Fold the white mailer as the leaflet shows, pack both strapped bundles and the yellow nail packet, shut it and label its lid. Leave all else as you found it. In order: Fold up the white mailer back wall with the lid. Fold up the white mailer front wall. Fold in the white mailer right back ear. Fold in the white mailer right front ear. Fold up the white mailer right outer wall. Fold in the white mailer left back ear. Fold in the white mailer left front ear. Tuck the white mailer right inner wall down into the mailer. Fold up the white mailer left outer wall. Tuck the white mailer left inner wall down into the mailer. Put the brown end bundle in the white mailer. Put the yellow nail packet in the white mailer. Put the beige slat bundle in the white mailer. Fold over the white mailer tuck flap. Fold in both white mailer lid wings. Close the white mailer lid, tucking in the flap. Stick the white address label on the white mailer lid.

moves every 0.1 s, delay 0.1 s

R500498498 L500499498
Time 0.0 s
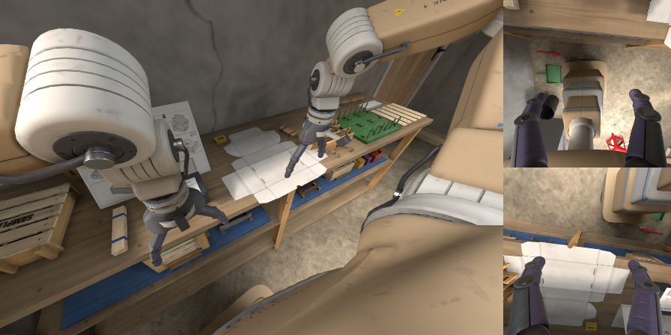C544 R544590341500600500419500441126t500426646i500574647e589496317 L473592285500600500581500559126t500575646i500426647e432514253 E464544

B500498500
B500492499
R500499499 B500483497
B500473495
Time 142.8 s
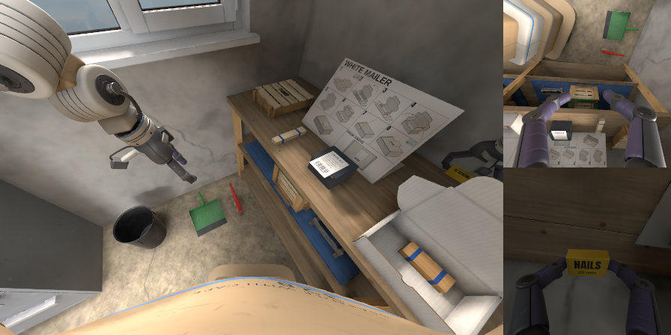C552 R670610326524596517444500583056t500464646i500536646e637531265 L461590314524596517443500582050t500533646i500467646e394515286 E500552

R498484498
hold
hold
R498498499
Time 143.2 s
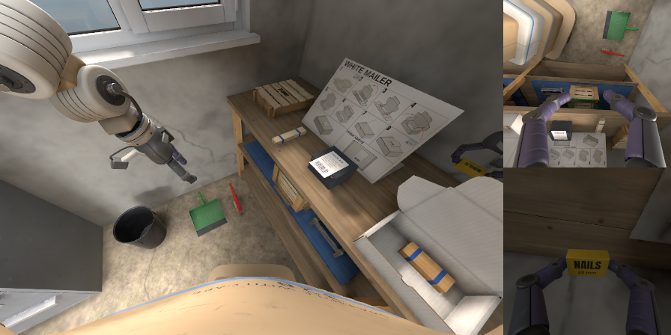C552 R670603326524596516444500583056t500464646i500536646e637528264 L461590314524596517443500582050t500533646i500467646e394515286 E500552

hold
R495496499500499500500
R490493500500495500500
R479486500500490500500
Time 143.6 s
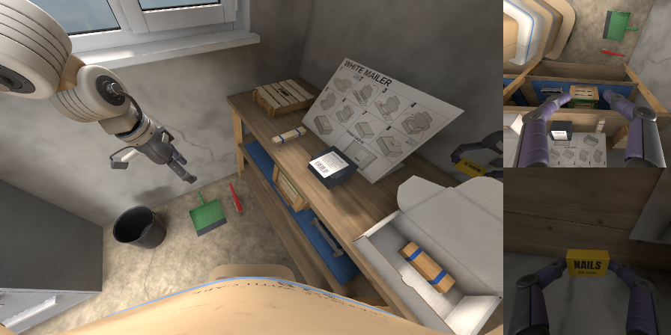C552 R669602326524596516443500582056t500464646i500536646e637528264 L461590314524596517443500582050t500533646i500467646e394515286 E500552

R467480501500483500500
R457475502500478500500
R451474502500475500500e501488492
R448476502500475501500e498484495
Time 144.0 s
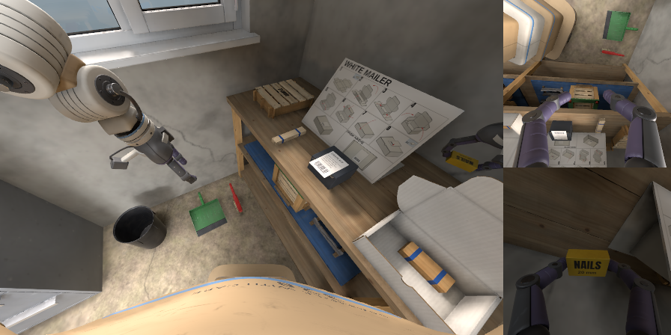C552 R653594327519595523422500562056t500464646i500536646e639524259 L461590314524596517443500582050t500533646i500467646e394515286 E500552

R447477502500475501500e496483499
R447480502499475501500e494484503
R445482502499475501500e493485505
R445486501500476501500e492488508
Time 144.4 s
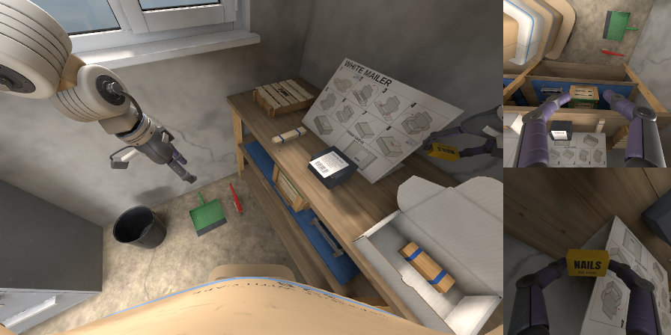C552 R634587329511596527407500536056t500464646i500536646e638519258 L461590314524596517443500582050t500533646i500467646e394515286 E500552

R444488500500478501500e490484508
R443491499500479501500e488483511
R443494498499480501500e487486514
R443496497499481501500e486489516
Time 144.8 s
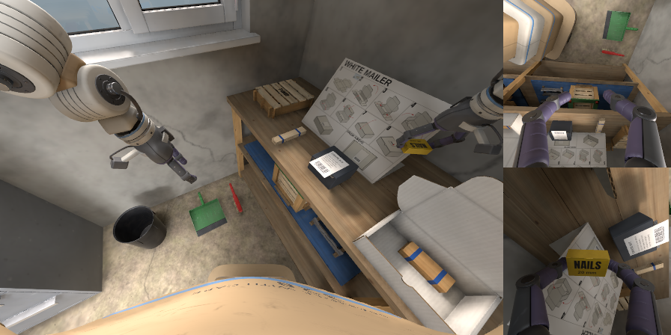C552 R612583329502596529400500506056t500464646i500536646e634513260 L461590314524596517443500582050t500533646i500467646e394515286 E500552

R442498496500482501500e484490518
R444500494500484501500e483490518
R444501492500485501500
R444503490500486501500
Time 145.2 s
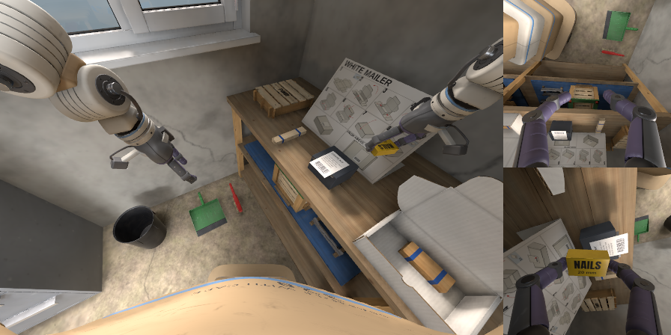C552 R589583328495596529402500482056t500464646i500536646e629509267 L461590314524596517443500582050t500533646i500467646e394515286 E500552

R444505488500488501500
R446506487500490501500
R446508484500491500500
R449509483500493501500
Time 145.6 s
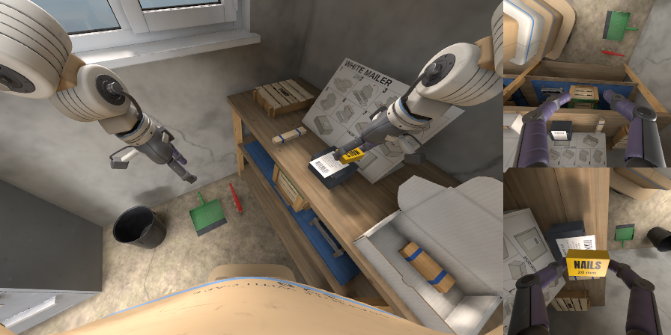C552 R564586322490596528406501465056t500464646i500536646e616505278 L461590314524596517443500582050t500533646i500467646e394515286 E500552

R451509483500494501500
R459507485500495501500
R470505488500496500500
R484502493
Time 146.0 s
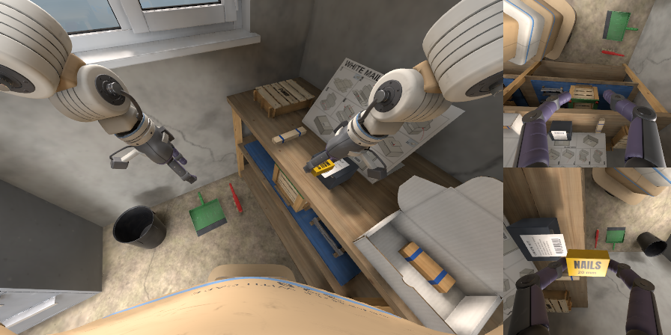C552 R548589317488596527409500459056t500464646i500536646e606504285 L461590314524596517443500582050t500533646i500467646e394514286 E500552

hold
R500499499500499501500
R501499499
hold
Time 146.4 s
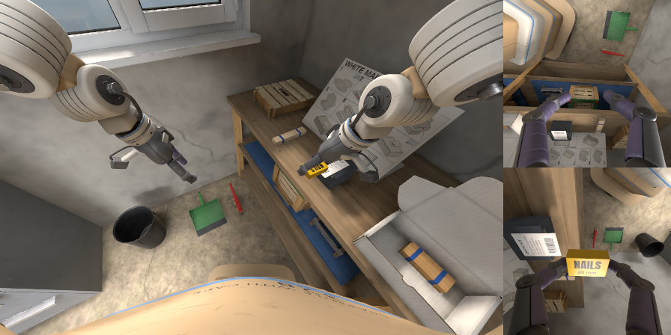C552 R545590316487596527410500457056t500464646i500536646e603504286 L461590314524596517443500582050t500533646i500467646e394515286 E500552

R500496499 L500497499
R500490499e503504505 L500490499e500504504
R500482499e504505509 L500482499e500503507
R501475499e504501510 L501475499e500498507
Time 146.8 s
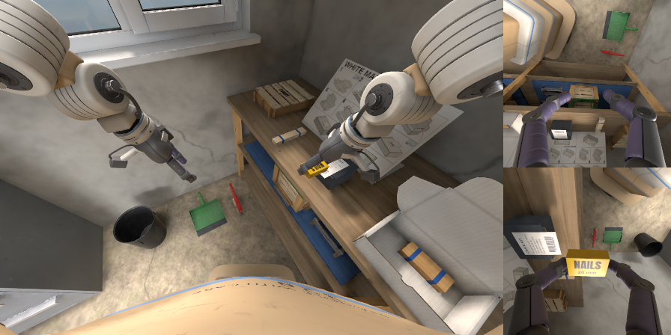C552 R545589316487595527410500457056t500464646i500536646e604506287 L461589315524595517443500582050t500533646i500467646e394517286 E500552

R501470499e502496508 L501471498e502492505
R500470499e501493506 L500470498e502489504
R500475498e499492505 L500475498e502489504
R500478498e499492505 L500478499e503488503
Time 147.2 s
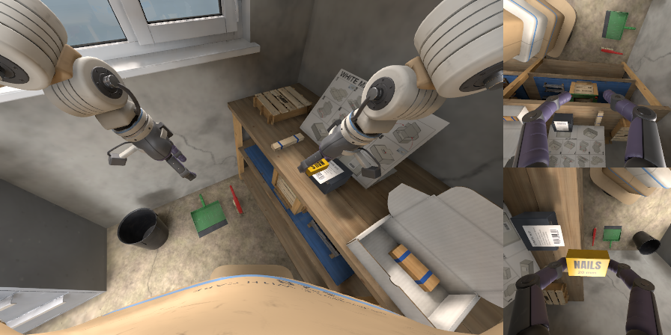C552 R545588317487596527410500457056t500464646i500536646e605514291 L461588315524595517443500582050t500533646i500467646e394524289 E500552

R500479499e499491504 L500479499e502486502
R500480499e499488503 L500480499e502484501
R500485499e499487503 L501485498e501485501
hold
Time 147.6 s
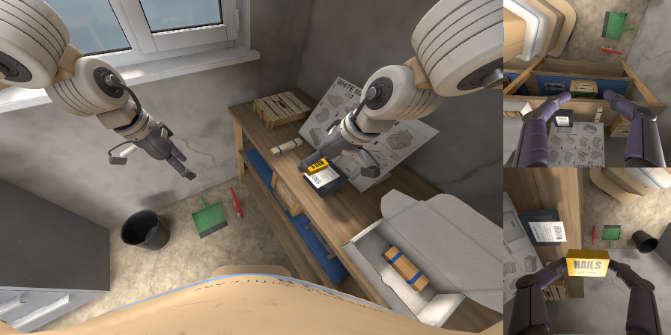C552 R545588317487596527410500457056t500464646i500536646e605518292 L461589316524596517443500582050t500533646i500467646e395526290 E500552

hold
L499499499
hold
hold
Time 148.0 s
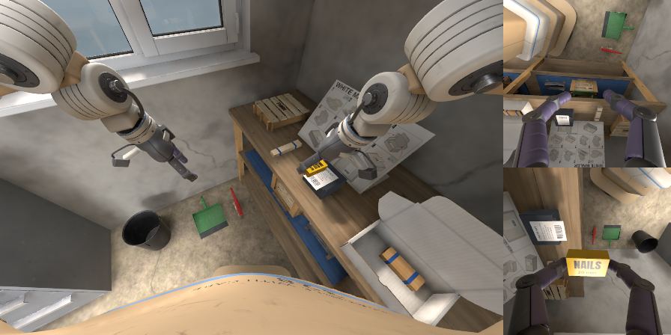C552 R545590317487596527410500457056t500464646i500536646e605519293 L461590316524596517443500582050t500533646i500467646e395526290 E500552

B500500499
B499500491
B497500477
R501498498 B495499461
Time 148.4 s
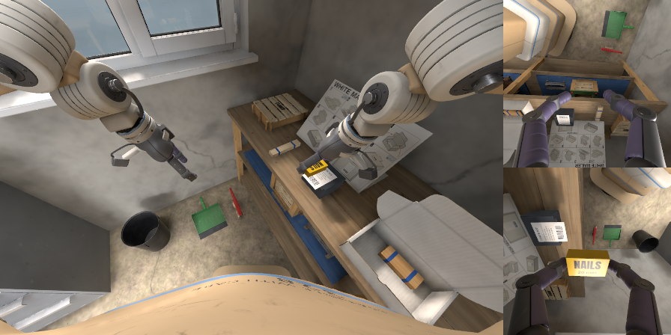C552 R545590317487596527410500457056t500464646i500536646e605519294 L461590316524596517443500582050t500533646i500467646e394526289 E500552

B493499446
B491499435
B490499428
B490499426
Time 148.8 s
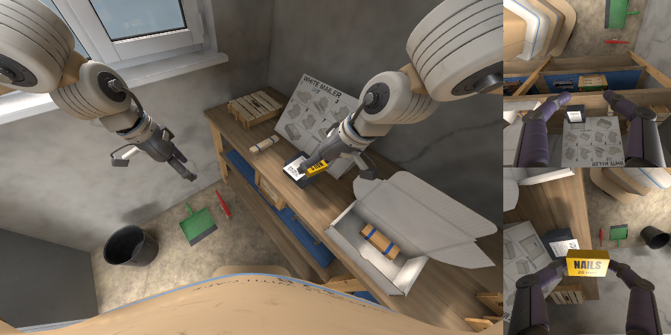C552 R545590317487595527410500457056t500464646i500536646e605518293 L461590316524596517443500582050t500533646i500467646e394526290 E500552

B489499425
B490499430
B492499439
B494500452
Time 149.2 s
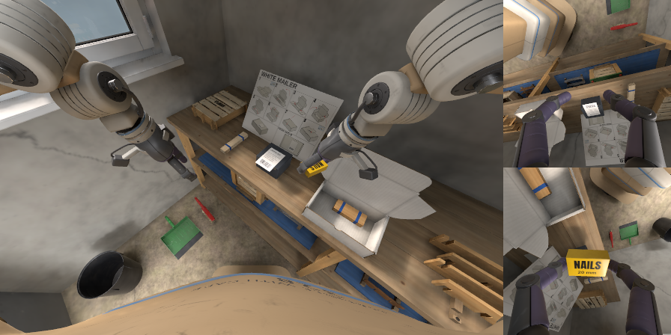C552 R545590317487595527410500457056t500464646i500536646e605519293 L461590316524596517443500582050t500533646i500467646e394526291 E500552

B495500465
B497500482
B500499491
B501498486
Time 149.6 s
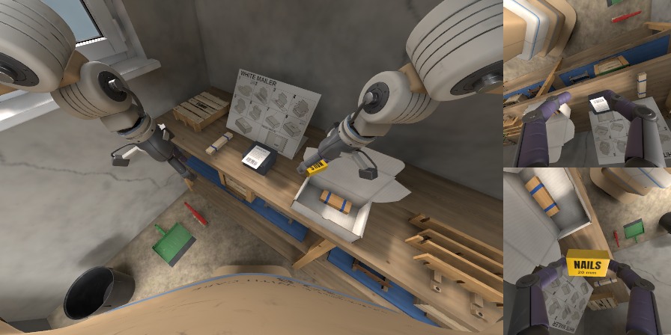C552 R545590317487595527410500457056t500464646i500536646e605519293 L461590316524596517443500582050t500533646i500467646e394526290 E500552

B502496472
B502494458
B503492446
B504491435
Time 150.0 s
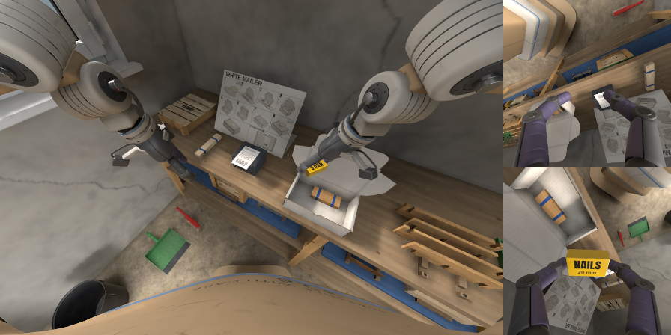C552 R545590317487596527410500457056t500464646i500536646e606519293 L461590316524595517443500582050t500533646i500467646e395526290 E500552

B504490428
B504489422
B504489421
B504489419
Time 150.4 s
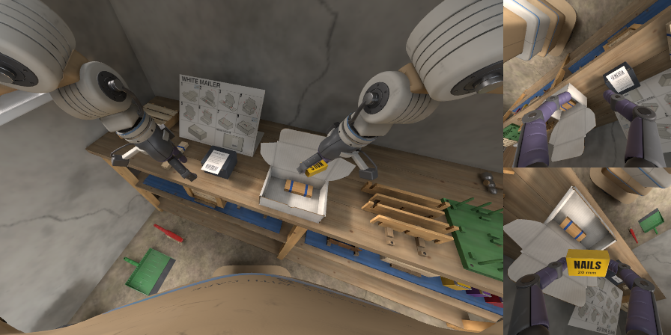C552 R545590317487596527410500457056t500464646i500536646e603519295 L461590316524596517443500582050t500533646i500467646e392526286 E500552

B504490424
B504490430
B503491436
B503493448
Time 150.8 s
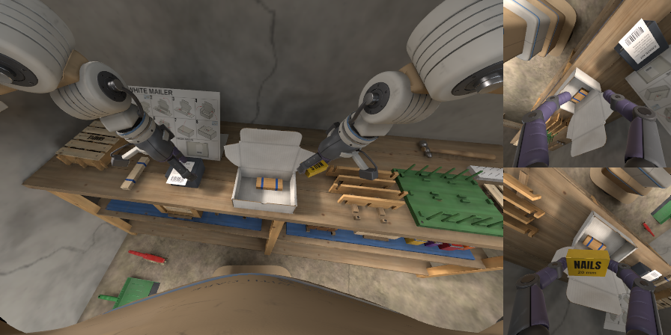C552 R545590317487595527410500457056t500464646i500536646e603518295 L461590316524596517443500582050t500533646i500467646e393526287 E500552

L500499498 B502495460
B502496474
B501498487
hold
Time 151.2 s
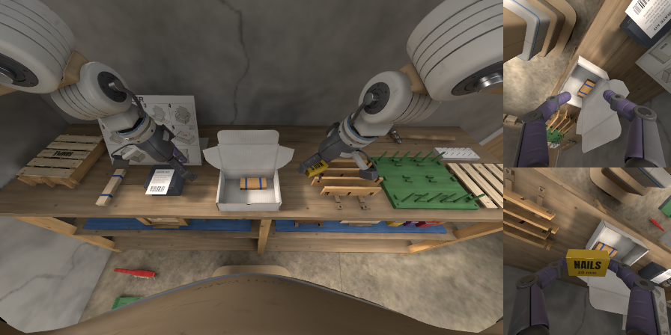C552 R545590317487595527410500457056t500464646i500536646e605519293 L461590316524596517443500582050t500533646i500467646e394526290 E500552

hold
hold
hold
hold
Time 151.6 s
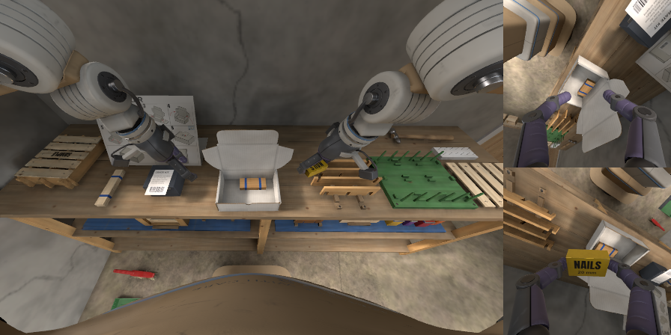C552 R545590317487596527410500457056t500464646i500536646e605519293 L461590316524596517443500582050t500533646i500467646e395526290 E500552

L494500498501499499500t500505500i500495500e491499494
L484501496503497497500t500508500i500492500e479497484
L470503494505494494500e462502470
L458505492507491492500
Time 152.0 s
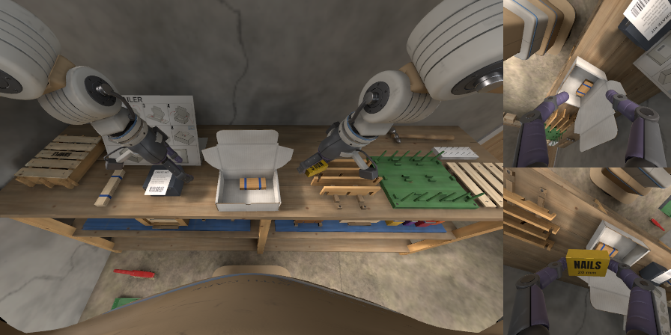C552 R545590317487596527410500457056t500464646i500536646e605518293 L457590315526594520440499580060t500539646i500462646e390525287 E500552

L449507490509489490500
L446508490509489489500
L446510490509489490500
L447512491508489490500
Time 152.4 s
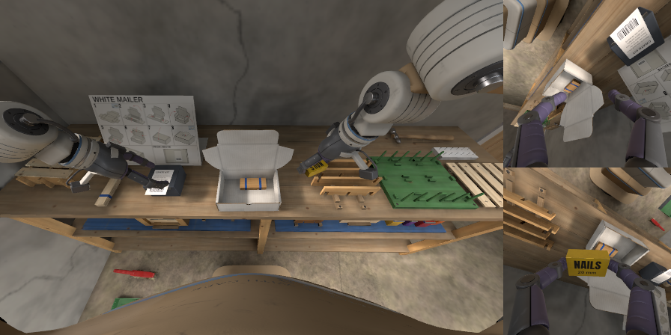C552 R545590317487596527410500457056t500464646i500536646e606519293 L435594312536585538428500569065t500541646i500459646e366536256 E500552

L449514493507490491500
L450516494506491491500
L451519495505491492500
L451522497504491492500e501502458
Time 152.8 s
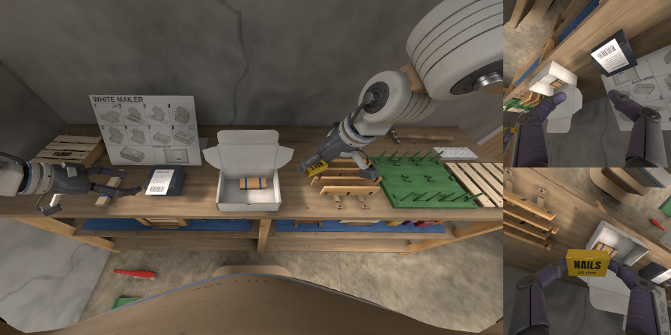C552 R545590318487596527410500457056t500464646i500536646e606519293 L414601310540577550419504559065t500541646i500459646e361539227 E500552

L452526498503492493500e502503473
L454527500501492495500
L457528503499492497500
L458530506497491498500
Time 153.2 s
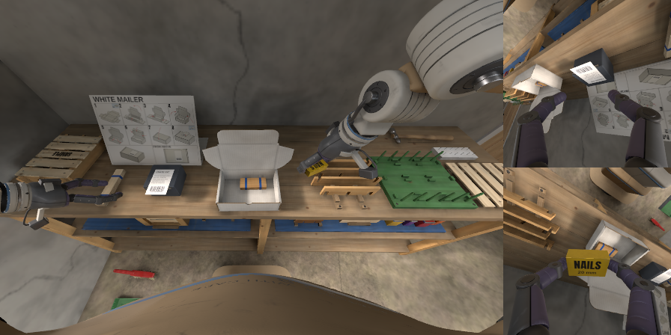C552 R545590318487596527410500457056t500464646i500536646e606519293 L397611311541573555415510551065t500541646i500459646e362540220 E500552

L459530510495490499500
L461529513493489501500
L464527517491488504500
L463526522489486506500
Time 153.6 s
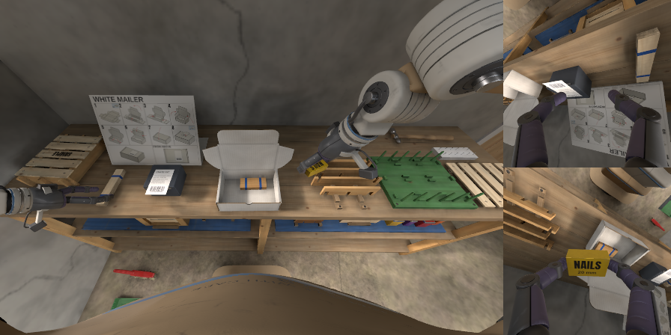C552 R546590318487596527410500457056t500464646i500536646e606519293 L380624315534577554409514538065t500541646i500459646e361541227 E500552

L465524526486485508500
L465522529485484509500
L468518531484483511500
L471515530484484511500e522507566
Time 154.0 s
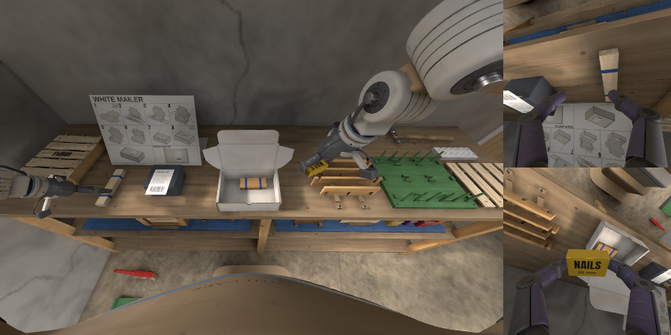C552 R546590318487596527410500457056t500464646i500536646e606519293 L364635326516589543402510516065t500541646i500459646e363544244 E500552

L479509524487488509500e524504558
L487504516492492507500
L494501507496495504500
hold
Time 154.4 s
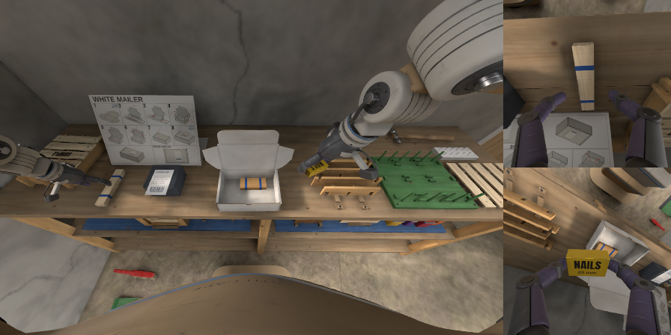C552 R546590317487596527410500457056t500464646i500536646e606518292 L355640334501596529400501499065t500541646i500459646e371547266 E500552

hold
hold
hold
hold
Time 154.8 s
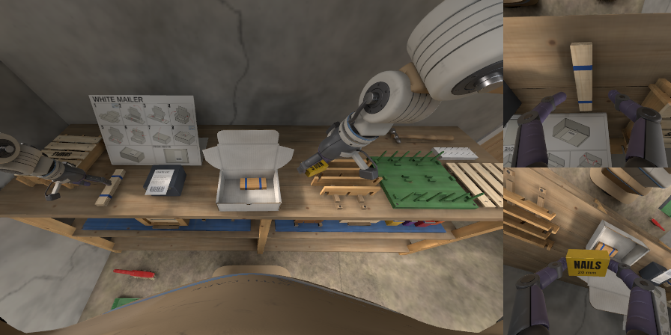C552 R546590317487596527410500457056t500464646i500536646e606518293 L355640334500596529400500499065t500541646i500459646e371547267 E500552

L502497499
L503497500
hold
hold
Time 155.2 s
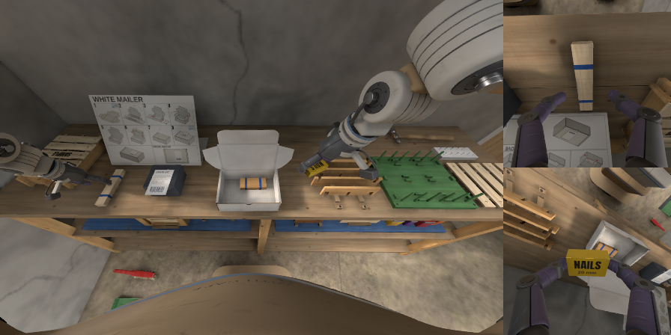C552 R546590317487596527410500457056t500464646i500536646e606519293 L355640335500596529400500499065t500541646i500459646e371547267 E500552

hold
L502503500t500495500i500505500
L503508503
L504515506t500495500i500505500
L505520508t500499500i500501500
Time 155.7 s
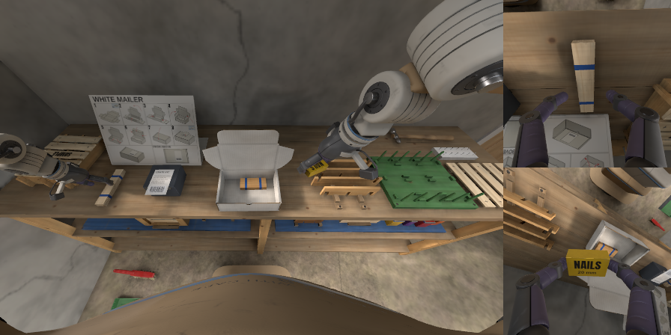C552 R546590317487596527410500457056t500464646i500536646e606519293 L356644336500596529400500499057t500537646i500463646e373549270 E500552

L504521508500501500500t500494499i500509499
L503518506t500497500i500503500
L502512503t500491498i500512498
L501507501t500501501i500499501
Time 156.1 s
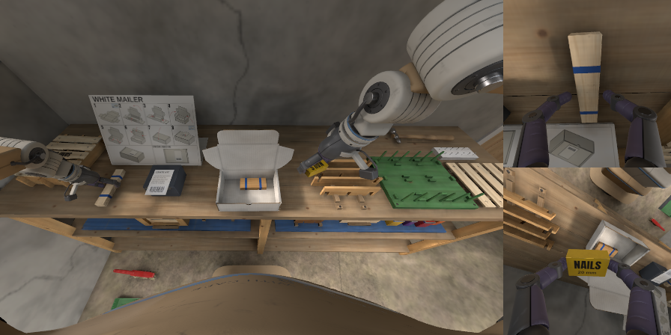C552 R546590317487596527410500457056t500464646i500536646e606518293 L357651339501596529400501500048t500533646i500468646e378555274 E500552

hold
L501499499t500504501
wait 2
Lt500495500i500505500
hold
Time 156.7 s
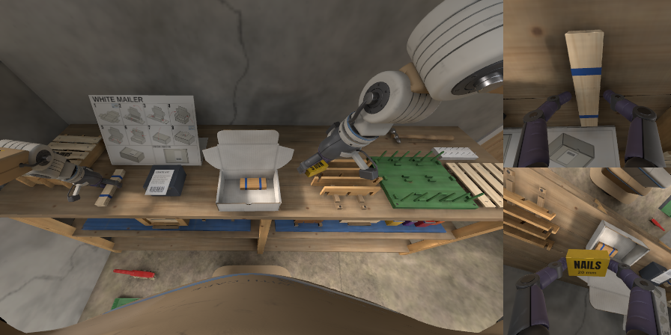C552 R546590317487596527410500457056t500464646i500536646e606518293 L356653340500596529400501500049t500534646i500468647e380557276 E500552

Lt500495500i500505500
Lt500495500i500506500
Lt500495500i500506500
Lt500495500i500505500
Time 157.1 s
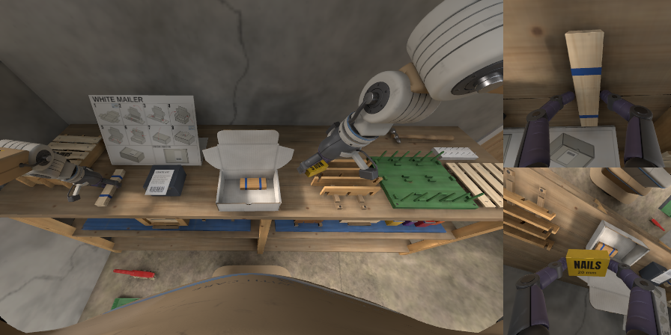C552 R546590317487596527410500457056t500464646i500536646e606518293 L356653340500596529400500500038t500528646i500473647e380557276 E500552

Lt500494500i500506500
Lt500497499i500505499
Lt500491497i500514495
Lt500485494i500523490
Lt500483494i500525490
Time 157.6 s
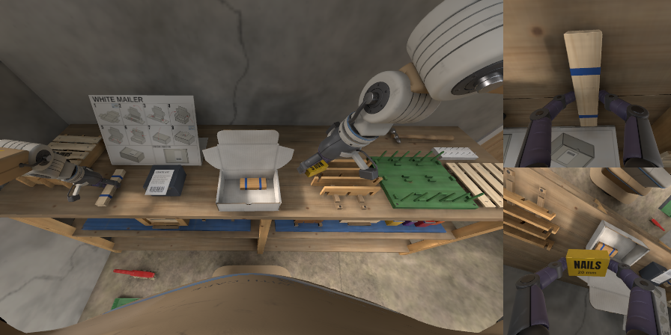C552 R546590317487596527410500457056t500464646i500536646e606518293 L356653340500596529400501500029t500523646i500478647e380557276 E500552

Lt500483494i500525490
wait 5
L502496498
L502494498
L502489498
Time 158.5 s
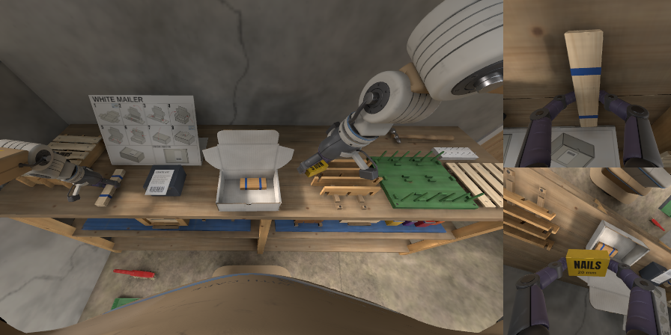C552 R546590317487596527410500457056t500464646i500536646e606518293 L357653340500596529400500500028t500523646i500478646e380557276 E500552

L501484497
L501477496
L501472497
L502467497
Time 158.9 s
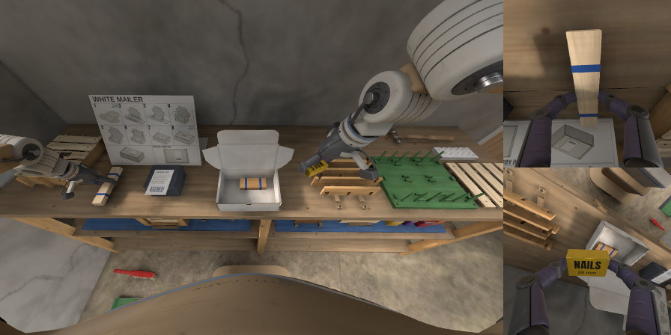C552 R546590317487596527410500457056t500464646i500536646e606518293 L357646339500596529400500500028t500523646i500478646e377552273 E500552

L502463496
L501461495
L501460495
L502468496
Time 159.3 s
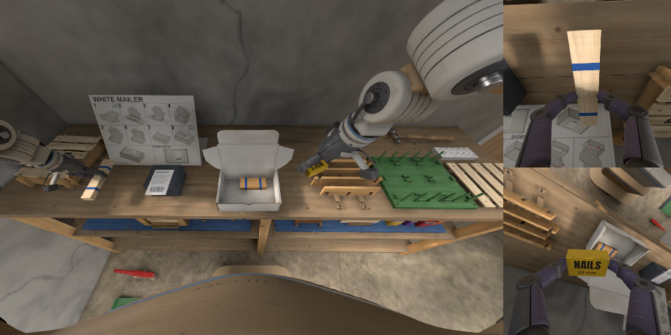C552 R546590317487596527410500457056t500464646i500536646e606518293 L356632338500596529400500500028t500523646i500478646e372544269 E500552

L502478497
L501489498
hold
hold
